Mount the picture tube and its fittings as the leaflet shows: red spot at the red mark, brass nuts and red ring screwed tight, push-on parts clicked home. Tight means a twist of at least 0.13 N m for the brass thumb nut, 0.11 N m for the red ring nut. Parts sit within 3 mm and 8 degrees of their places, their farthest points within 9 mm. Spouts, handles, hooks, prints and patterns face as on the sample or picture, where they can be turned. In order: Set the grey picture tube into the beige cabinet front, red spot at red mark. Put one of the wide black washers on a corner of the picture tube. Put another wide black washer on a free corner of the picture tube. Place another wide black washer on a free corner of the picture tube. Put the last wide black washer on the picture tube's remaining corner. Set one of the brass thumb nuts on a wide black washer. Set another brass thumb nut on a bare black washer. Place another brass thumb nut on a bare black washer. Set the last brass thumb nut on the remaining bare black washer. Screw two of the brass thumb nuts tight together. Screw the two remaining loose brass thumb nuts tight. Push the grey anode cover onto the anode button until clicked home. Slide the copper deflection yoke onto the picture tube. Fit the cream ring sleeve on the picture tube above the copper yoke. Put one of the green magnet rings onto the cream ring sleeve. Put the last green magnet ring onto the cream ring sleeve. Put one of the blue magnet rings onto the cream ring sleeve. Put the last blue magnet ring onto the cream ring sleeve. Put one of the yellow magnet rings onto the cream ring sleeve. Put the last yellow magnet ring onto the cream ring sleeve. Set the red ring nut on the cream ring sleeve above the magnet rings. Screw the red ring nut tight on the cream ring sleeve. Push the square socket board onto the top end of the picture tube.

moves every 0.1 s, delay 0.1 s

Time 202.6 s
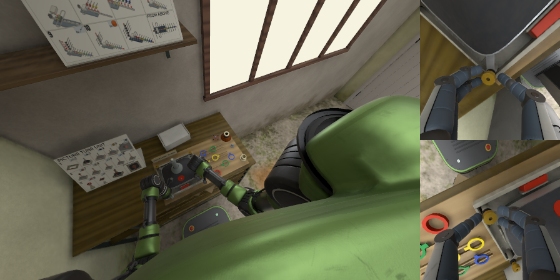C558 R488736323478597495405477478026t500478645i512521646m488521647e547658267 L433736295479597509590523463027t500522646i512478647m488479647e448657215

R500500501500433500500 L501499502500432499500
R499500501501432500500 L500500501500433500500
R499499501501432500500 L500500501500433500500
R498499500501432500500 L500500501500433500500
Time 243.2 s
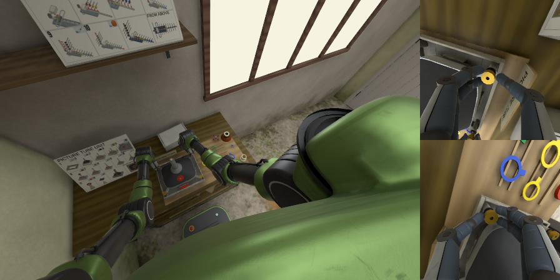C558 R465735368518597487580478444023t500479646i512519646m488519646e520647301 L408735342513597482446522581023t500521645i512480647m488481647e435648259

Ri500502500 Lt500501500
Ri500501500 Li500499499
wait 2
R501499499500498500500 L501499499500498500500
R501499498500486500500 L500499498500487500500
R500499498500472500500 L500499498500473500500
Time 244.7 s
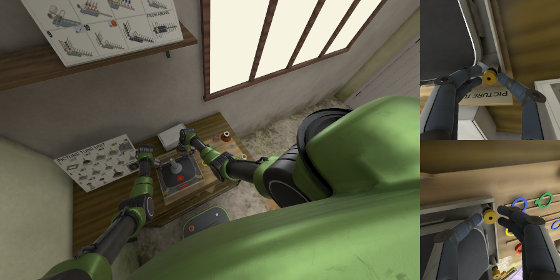C558 R466736367519597513579477556027t500477645i512521646m488521647e518644305 L409736341522597506406523476027t500522645i512478646m488479647e435646264

R502499497499432500500 L502498497500432500500
R503499497499432500500 L502499497500432500500
R503499498499433500500 L502498497500433500500
R503499498499433500500 L502499498499433500500
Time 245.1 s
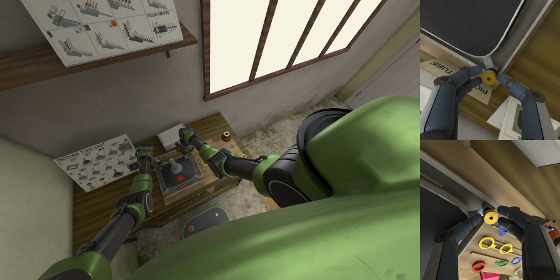C558 R466735367507597522528477593027t500477645i512521646m488521647e516642307 L409735341514597519440523424027t500522645i512478646m488479647e434644266

R503498499500433500500 L502499498499433500500
R503498500500433499500 L502499498499433500500
R503499500500433499500 L503499499500433500500
R502499500500432499500 L503499499500432499500
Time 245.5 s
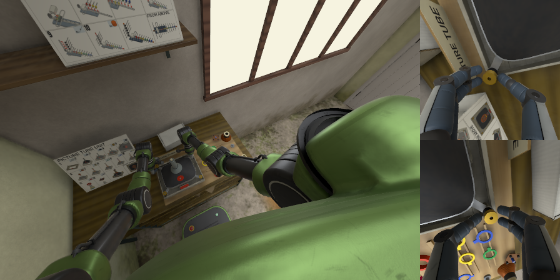C558 R466735367488597520450477583027t500477645i512521646m488521647e513641308 L409735341496597523517523404027t500522645i512478646m488479647e432643269

R502499500499432499500 L503499499500432499500
R502499500499432499500 L502499500500432499500
R502499500500433499500 L502499500500433500500
R502499501500433500500 L502499501500433500500
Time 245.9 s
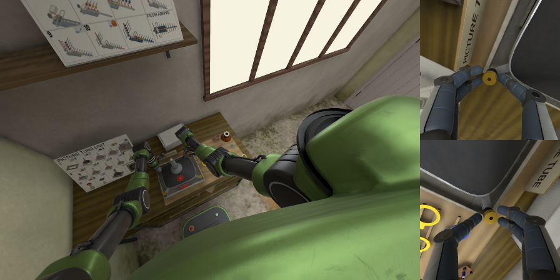C558 R466735367478597506406477527027t500477645i512521646m488521647e513641307 L409735341482597514578523441027t500522645i512478646m488479647e431643267

R501499501500433500500 L502498501500432500500
R500498501500432500500 L501499501500432499500
R500499501501432499500 L501499500501432499500
R500499501501432499500 L500499501501433500500
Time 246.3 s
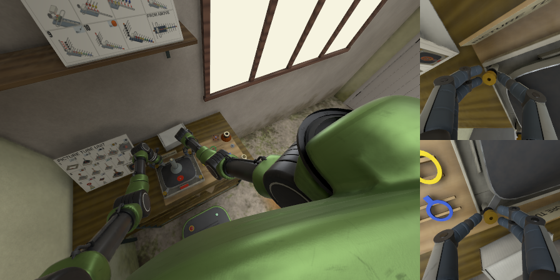C558 R466735367479597489413477456027t500477645i512521646m488521647e515644304 L409735341477597497597523510027t500522645i512478646m488479647e432645264

R499499501501433500500 L500499501501433500500
R499499500500433500500 L500499501501433500500
R499499500500433500500 L500499501501432500500
R499499500501434500500 L499499500501434500500
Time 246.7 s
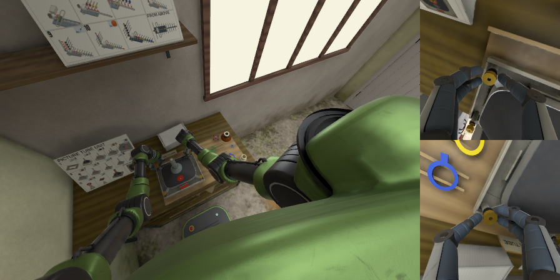C558 R466735367490597479458477412027t500477645i512521646m488521647e517645302 L409735342483597484571523567027t500522645i512478646m488479647e433647262

R499499500501440500500 L499499501501440500500
R500499500501449500500 L500499501501449500500
R500499500501466501500 L500499501501466500500
R501499500501481501500 L501499500
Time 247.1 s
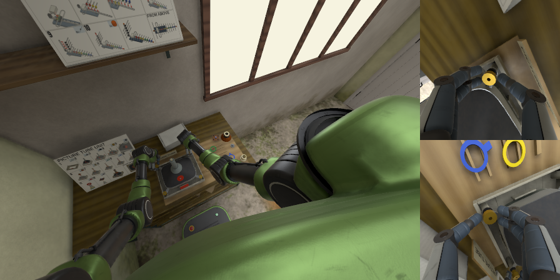C558 R465735368507597478528477407027t500477645i512521646m488521647e519647301 L409735342498597477507523597027t500522645i512478646m488479647e434648259

hold
L501499499500498500500
hold
hold
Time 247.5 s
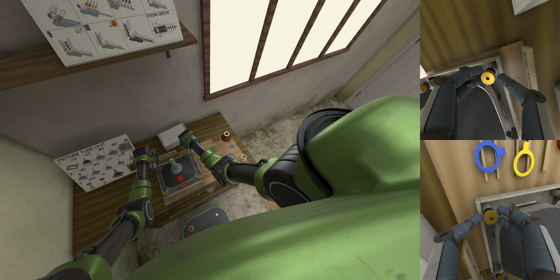C558 R466735368509598480538478410027t500477645i512521646m488521647e519647300 L409735342501597478498522597027t500522645i512478646m488479647e434648259

hold
R499500499t500505500i500495500m500495500 L501499498t500496500i500504500m500506499
hold
R498499498i500495500m500495500 Lt500496500i500504500m500505500
Rt500505500i500495500m500495500 Lt500496500i500504500m500501500
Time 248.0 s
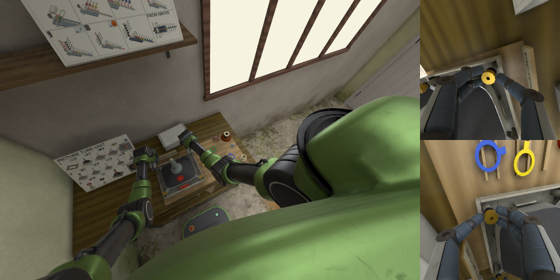C558 R465735368509598480538478410019t500481645i512517647m488517647e519647300 L409735342501597478498522597020t500519645i512482646m488483647e434648259

Rt500499500i500500499m500495500 Lt500496500i500504500m500499500
R500499499500502500500t500499500i500501500m500495500 L501499499500502500500t500501500i500504500
R501499499500514500500t500504499i500497499m500498499 L502499499500513500500t500499500i500501500m500502500
R502499500500528500500t500508497i500494498m500497498 L502500498500528500500t500495498i500503499m500505499
R502499500500544500500 L503500498500544500500t500493497i500504498m500506498
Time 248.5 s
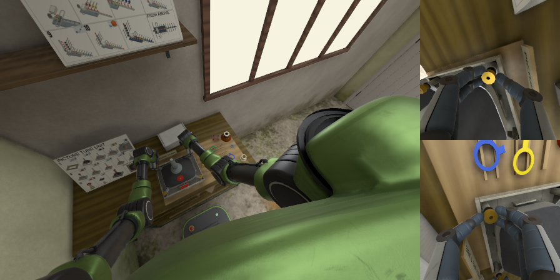C558 R465735368508597479535478409018t500480646i512517647m488514647e519647300 L409735342500597477501523597019t500519646i512484647m488482647e434648259

R503499499500556500500t500508498i500495499m500496499 L503500498500556500500t500495498i500502499m500503499
R504499499500563500500t500508498m500496499 L503499498500563500500i500502499
R504499498500567500500i500494498m500495498 L503499497500566500500t500494498i500503499m500503499
R504499497500568499500t500510497 L503499497500567499500t500493498i500504499m500504499
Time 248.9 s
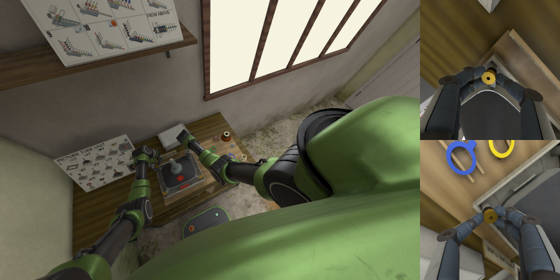C559 R465735367493597478474477406016t500481646i512516647m488514647e517646301 L410735341486597481558523578017t500518645i512484646m488484646e433647260

R503499496500568499500i500494498m500495498 L502499497500568499500
R503499496500568499500 L502499497500568499500t500492497i500505498m500505498
R502499495500568499500 L501499496500568499500i500506498m500506498
R502499495500568499500 L500499496500568499500
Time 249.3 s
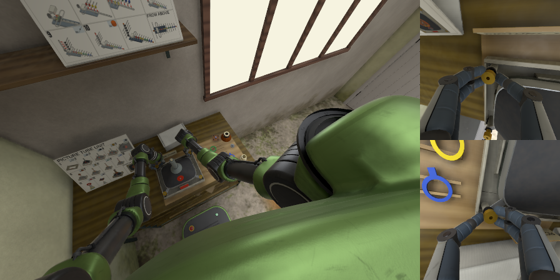C559 R466735367480597489417477449016t500481646i512515646m488514646e514643304 L410735341477597496596523517016t500517645i512484646m488484646e432645263

R501499494499567500500 L500499496500568499500
R500499494499567500500 L499499497500567499500
R499499494499567500500 L499499497500567499500
R499499494499568500500 L499499498499567500500
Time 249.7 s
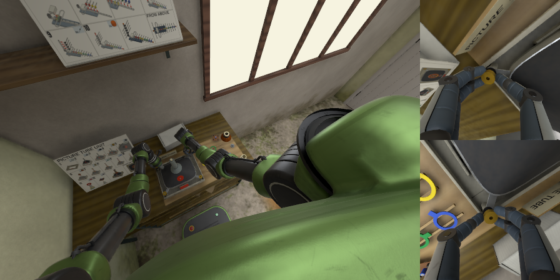C558 R466736367478597505404477519016t500482646i512515646m488514646e513641307 L409736340481597513582523448016t500517645i512484646m488484646e431644267

R498499495499568500500 L499499498499568500500
R497499495499568501500 L498499499500568500500
R496499495499568501500 L498499499500568500500
R496499496499568501500 L498499499500568500500
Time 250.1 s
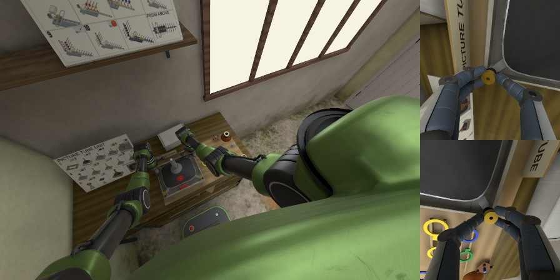C558 R466736367488597519443477579016t500482646i512515646m488514646e513641309 L409736340495597522525523406015t500517645i512484646m488484646e432643268

R496499497499568501500 L498499500500568501500
R495499498500568502500 L498499500500568501500
R495499498500568502500 L499499501500568501500
R495499499500568502500 L499499501500568501500
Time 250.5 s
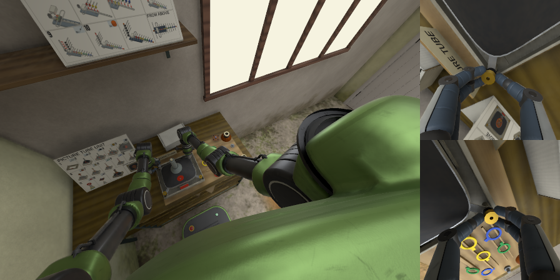C558 R466736366502597523502477597016t500482645i512515646m488514647e514641309 L409736340509597521462523410015t500517645i512484646m488484646e433643268

R496499500500568502500 L500499502500568501500
R496499501500568502500 L500499502500568501500
R497499501501568501500 L500499502501568500500
R497498502501568501500 L501499502501568500500
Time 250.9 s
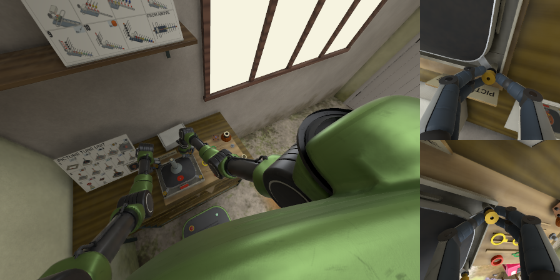C558 R465736366517597516568477570016t500483645i512516647m488515647e517643306 L409736341521597509411523459015t500517645i512485646m488485646e434645265

R498499502501567501500 L501499502501568500500
R499499502501567501500 L502499502501568500500
R500499502501566501500 L502499502501567500500
R500499502501560501500 L502499501502561500500
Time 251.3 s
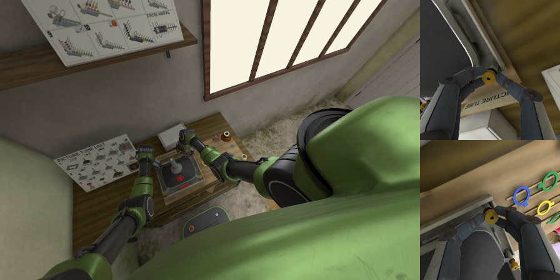C558 R465736367524597501597476505016t500483645i512516647m488515647e519645303 L409736341522597492408524530016t500518645i512485646m488485646e435647262

R501499501501551501500 L502499501502551500500
R500499501501534501500 L502499501502534500500
R500499500501519501500 L501499500502519500500
L501499500
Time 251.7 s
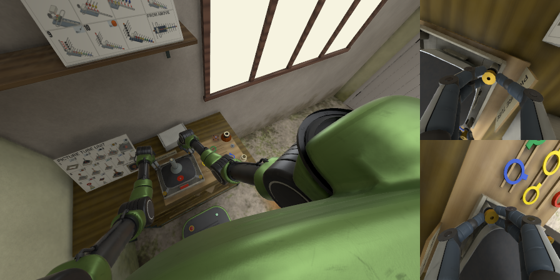C558 R465736367520597488583477449016t500483645i512516647m488515647e519647301 L409736341514597481441523577016t500518645i512485646m488485646e435648260

Rt500508497i500492497m500493497
hold
hold
Rt500504499i500496499m500497499 Lt500496499i500502499m500502499
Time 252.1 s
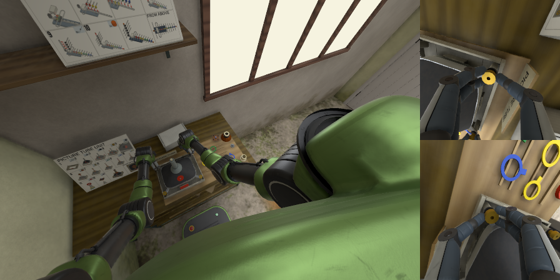C558 R465736367518597487580478444015t500483645i512517647m488515646e519647301 L409736342512597481446523581015t500517645i512485646m488485646e435648259

Rt500499500i500499500m500500501 Lt500501500i500501500m500501500
Rt500498500i500501500m500501500 Lt500502500i500499500m500499500
R501499499t500497500i500503500m500502500 Lt500503500i500497500m500497500
Rt500496500i500504500m500504500 Lt500503500i500497500m500497500
Rm500504500
Lt500501500i500497500m500497500
Rm500502500
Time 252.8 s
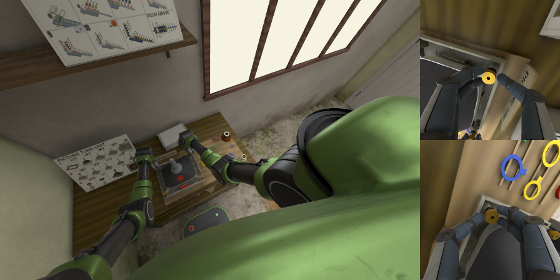C558 R465736367518597487580478444025t500479645i512521647m488519647e519647301 L409736342513597481446522581023t500522645i512482646m488482646e435648259

Li500498500m500498500
Lt500501500
R500499499500493500500 L500499499500493500500i500499500m500499500
R500499498500480500500 L500499498500480500500
R500499497500464500500 L500499498500464500500
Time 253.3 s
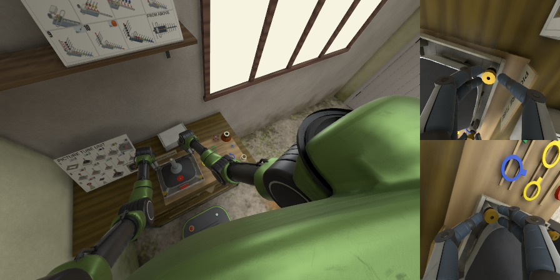C558 R465736367519597488583477449027t500478646i512522647m488521647e519647301 L409736342514597482441523577027t500523645i512479646m488479646e435648259

R500499497500449500500 L500499497500449500500
R500499497500440500500 L499499497500439501500
R500499497500435500500 L499499497500435501500
R500499497500433501500 L499499498500433501500
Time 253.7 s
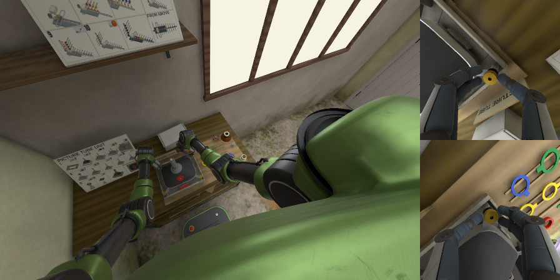C558 R465736367523597502597476505027t500478646i512522647m488521647e519646303 L409736341522597493407523530027t500523645i512479646m488479646e435647261

R501499497499432501500 L499499497500432501500
R501499497499432501500 L500499497500432501500
R501498497499432500500 L500499497500432501500
R502499497500432500500 L501498498500433500500
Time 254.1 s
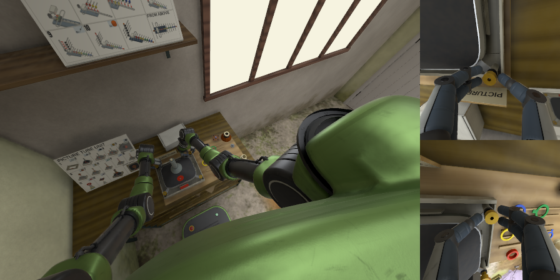C558 R465736367516597517567477570027t500478646i512522647m488521647e517644306 L409736341521597510412523459027t500523645i512479646m488479646e435646264

R502499497499432500500 L502499497500433500500
R503499498499433500500 L502499497500433500500
R503499498499433500500 L502499497499432500500
R503499499499433500500 L502499497499432500500
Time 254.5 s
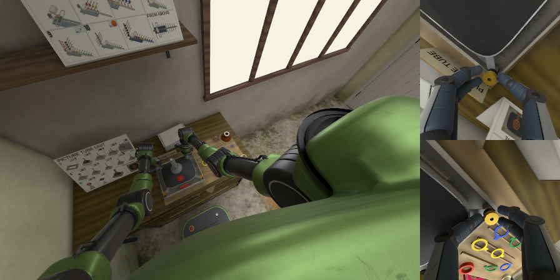C558 R465736366502597523511477597027t500478646i512522647m488521647e515642308 L409736341510597521455523414027t500523645i512479646m488479646e434644267

R503498499500433500500 L502499498499432500500
R503498499500432499500 L503498499500433500500
R503499499500432499500 L503498499500433500500
R502499500500432499500 L503499499500433499500
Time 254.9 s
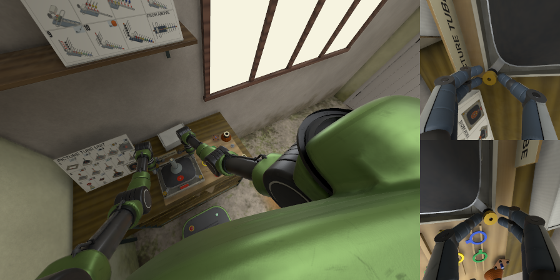C558 R466736367486597519442477578027t500478646i512522647m488521647e513641309 L410736341494597522526523406027t500523645i512479646m488479646e432643268

R502499500500433499500 L502499499500432499500
R502499501500433499500 L502499500500432499500
R502499501500433499500 L502499500500432500500
R501499501500432499500 L502499501500433500500
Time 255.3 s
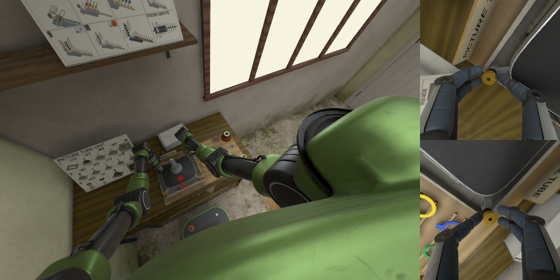C558 R466736367477597505404477518027t500478646i512522647m488521647e513641307 L410736341480597512583523449027t500523645i512479646m488479646e431643267

R501499501500432499500 L502499501500433500500
R500499501500432499500 L501499501500433499500
R500499501500433500500 L501499501501432499500
R500499500500433500500 L500499501501432500500
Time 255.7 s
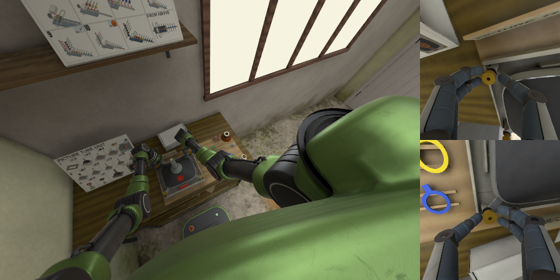C558 R466736367481597488418477448027t500478646i512522647m488521647e514643305 L410736341477597495596523518027t500523645i512479646m488479646e432645265

R499498501501433500500 L500499501501432500500
R499499500501432500500 L500499501501433500500
R499499500501432500500 L499499501501433500500
R499499500501436500500 L499499500501437500500
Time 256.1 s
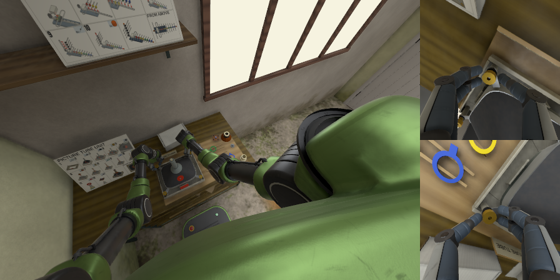C558 R465736367494597478475477406027t500478646i512522647m488521647e516645302 L409736342486597481557523579027t500523645i512479646m488479646e433647261

R499499500501444500500 L499499501501443500500
R499499501501458500500 L500499501501457500500
R500499500501474500500 L501499500501474500500
hold
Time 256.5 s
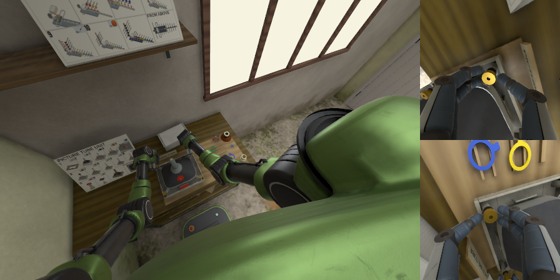C558 R465736368508597479532477408027t500478646i512522647m488521647e518646301 L409736342499597477503523597027t500523645i512479646m488479646e434648260

L501499499
R501499499
hold
Rt500504500i500495500m500495500 Lt500497500i500504500m500504500
Rt500505500i500494500m500494500 Lt500496500m500505500
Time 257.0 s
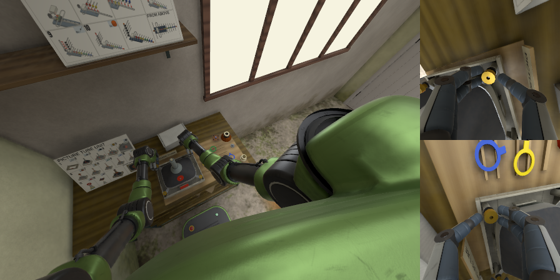C558 R465736368509597480538478410027t500478646i512522647m488521647e519647301 L409736342501597478497522597027t500523645i512479646m488479646e434648259

Rt500505500i500494500m500494500 Li500504500
Rt500505500i500494499m500494499 Lt500496500i500505500m500505500
Rt500500499i500499499m500494499 Lt500496500m500505500
Rt500502499i500497499m500498499 Li500499500m500505500
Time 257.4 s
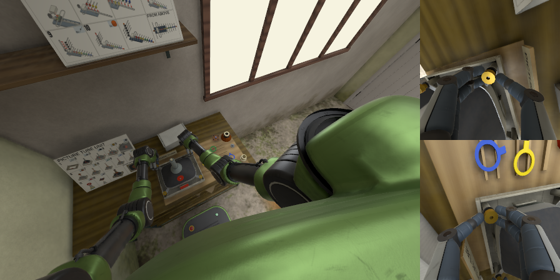C558 R465736368509597480538478410018t500481646i512517647m488514647e519647301 L409735342501597478497522597017t500518645i512483647m488485647e434648259

Rt500505498i500495498m500497499 Lt500499499i500502499m500501499
Rt500509497i500492498m500495498 Lt500496498i500505498m500503498
Rt500508498i500493498 Lt500495498i500506498m500504498
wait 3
R501499499500502500500 L501499499500502500500
R501499499500514500500 L501499499500513500500
R502499499500528500500 L502499498500528500500
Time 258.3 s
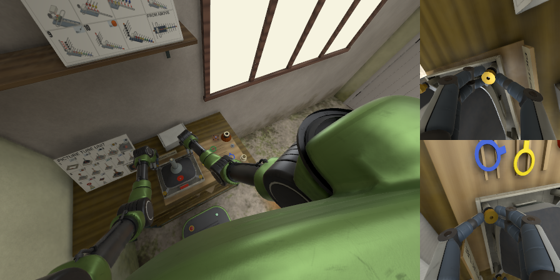C558 R465736368509597480537478410016t500483646i512517647m488514647e519647301 L409736342500597478498522597016t500517645i512484646m488485646e434648259

R503499499500544500500t500508497m500494498 L502499498500544500500
R503499498500556500500 L503499498500556500500
R503499498500563500500i500493497 L503499498500563500500
R504499498500567500500t500509497 L503499497500567500500t500494498i500505499m500504499
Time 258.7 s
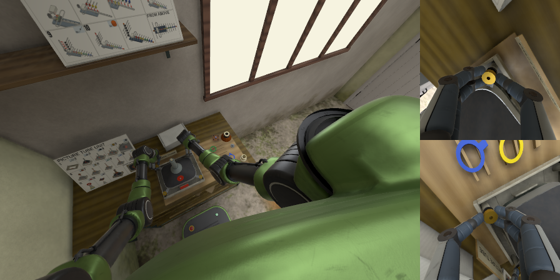C559 R465736367500597477500477403016t500482646i512516647m488513647e518646301 L409736341492597479535523591016t500517645i512484646m488486646e434648259

R504499497501568500500t500510497i500493498 L503499497500568499500i500506498m500505498
R503499496501568499500 L502499497500568499500i500505498m500504498
R503499496500568499500 L502499497500568499500t500493498i500506498
R502499495500568499500 L501499497500568499500t500494498i500505499m500504499
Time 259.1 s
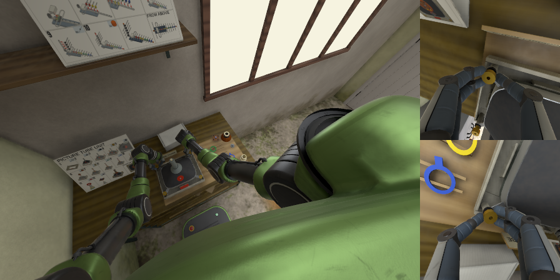C559 R466736367484597484435477428015t500482646i512515647m488513647e516645302 L410736341479597490587523543015t500517645i512484646m488486646e433646262

R502499495499568500500 L501499497500567499500t500495499i500504499m500503499
R501499494499568500500 L500499497500567499500
R500499494499568500500 L500499497500567499500t500495498i500506498m500505498
R500499494499568500500 L499499497500568500500t500494498
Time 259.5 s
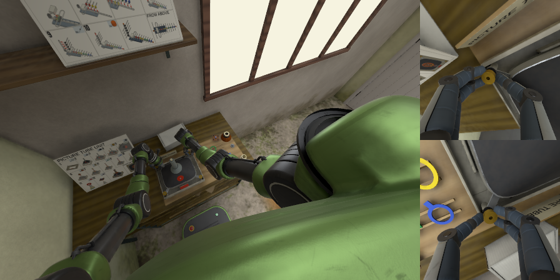C558 R466736367477597499403477492015t500482646i512515647m488513647e513642306 L410736340478597507593523473015t500517645i512484647m488485646e431644265

R499499494499568500500 L499499497500568500500m500506498
R498499494499567500500 L499499498499568500500i500506498
R497499494499567500500 L499499498499568500500t500494498
R497499495499567501500 L498499499499568501500
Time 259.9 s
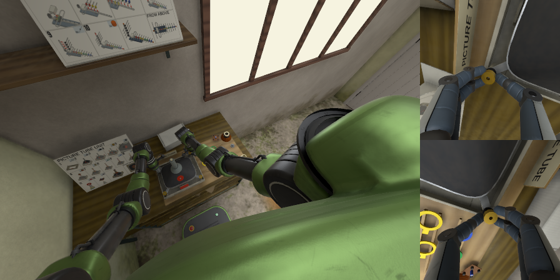C558 R466736367484597517429477567015t500482646i512515647m488513647e512640309 L409736340491597521542523412015t500517645i512484646m488485646e432643268

R496499496499568501500 L498499499500568501500
R496499496499568502500 L498499500500568501500
R495499497500568502500 L499499500500568501500
R495499498500568502500 L499499501500568501500
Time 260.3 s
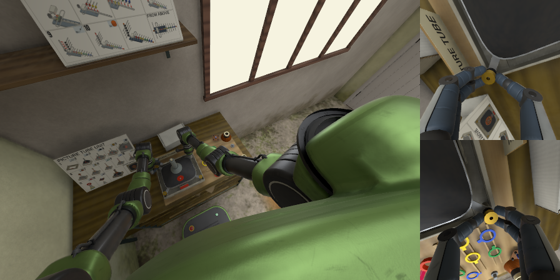C558 R466736366499597523493477597015t500483646i512516647m488514647e514641308 L409736340507597522471523407015t500517645i512484646m488486646e433643268

R495499499500568501500 L499499501500568501500
R496499500500568501500 L499499501500568500500
R496499500500568502500 L500499501501569500500
R497499501501568502500 L500499502501569500500
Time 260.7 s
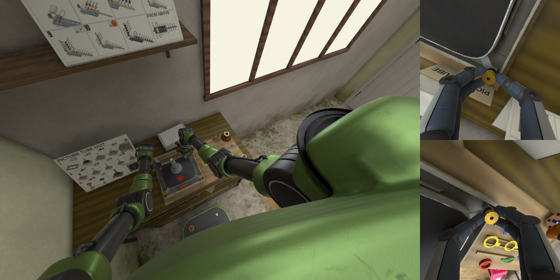C558 R466736366514597519553476581015t500483645i512516647m488514647e516643307 L409736341519597513421523443015t500517645i512485646m488486646e434644266

R497499501501568502500 L501499502501569501500
R498499502501568501500 L501499502501568501500
R499499502501568501500 L502499501501568501500
R499499502501566501500 L502499501502567500500i500504499m500504499
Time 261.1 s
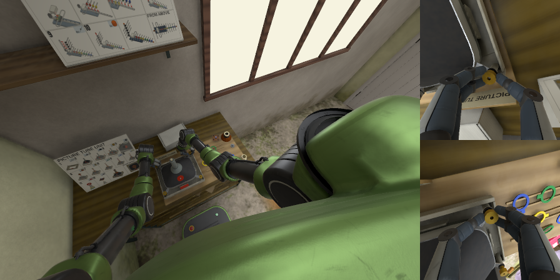C558 R465736367523597505595476522015t500483645i512516647m488514647e518645304 L409736341523597496404524513015t500518645i512485646m488487646e435646263

R500499501501560501500 L502499501502561500500
R500499501501551501500 L501499501502551500500
R500499500501534501500i500491497m500493498 L501499501502534501500
R500499500501519501500
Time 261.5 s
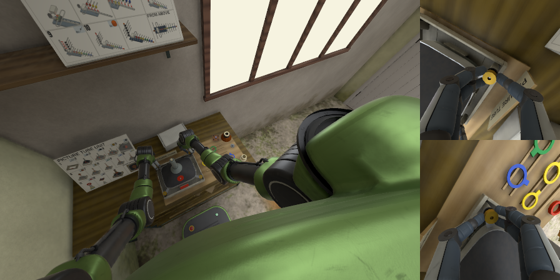C558 R465736367520597489585477453015t500483645i512517647m488514647e519647301 L409736341515597482438524575015t500518645i512486646m488487646e435648260

Lt500491497
hold
Lt500495498i500502499m500502499
hold
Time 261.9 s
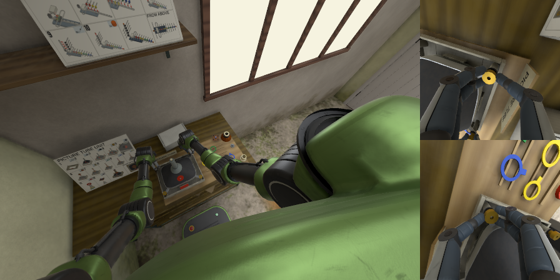C558 R465736367518597488580478444015t500483645i512517647m488514647e519647301 L409736342512598481445522581015t500517645i512485647m488487646e435648259

Rt500504499i500495499m500496499 L501499499500501500500t500497499i500502499m500501499
Rt500499500i500499500m500499500 Lt500500501i500501500m500501500
Rt500498500i500501500m500501500 Lt500502500i500499500m500499500
Rt500497500i500502500m500503500 Lt500503500i500497500m500497500
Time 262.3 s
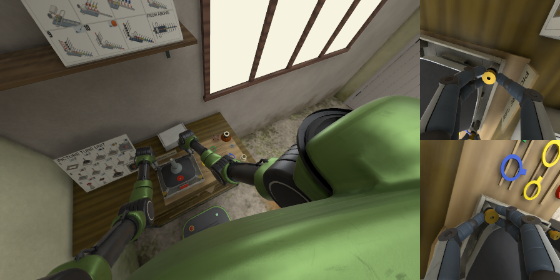C558 R465736367518597488580478444019t500482646i512518648m488516648e519647301 L409736342512598481446522581018t500519645i512484647m488485646e435648259

Rt500496500i500504500m500504500 Lt500504500i500496500m500496500
Rt500496500i500505499m500507499 Lt500503500
Ri500503499m500505499 Lt500501500i500496500m500495500
Ri500501499m500503499
hold
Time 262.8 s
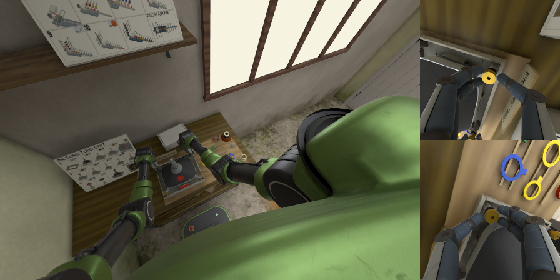C558 R465736367519597488580478444027t500478646i512522647m488521647e519647301 L409736342512597481446522581025t500522645i512480647m488481646e435648259

Ri500499500
hold
Rm500499500 Lt500501500
R501499499500493500500 L500499499500492500500
R501499498500480500500 L500499499500479500500
R500499497499463500500 L499499498500464500500
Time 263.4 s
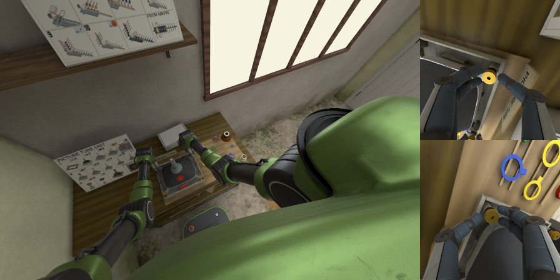C558 R465736367519597488580478445027t500477646i512522647m488521646e519647301 L409736342512597482445522581027t500523645i512478647m488479646e435648259

R500499497499449500500 L499499497500450500500
R500499497500440500500 L499499497500440500500
R500499497500435501500 L499499497500435500500
R500499497500433501500 L499499498500433501500
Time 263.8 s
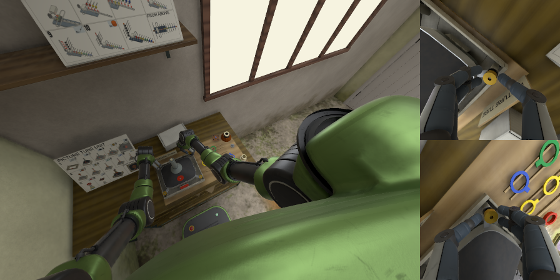C558 R465736367523597497596477488027t500477646i512522647m488521646e519646303 L409736341520597489415523547028t500523645i512478647m488479646e435648260

R500499497500432501500 L499499497500432501500
R501499497500432500500 L500499497500432501500
R501498497499432500500 L500499497500432501500
R502499497499432500500 L501499497500432501500
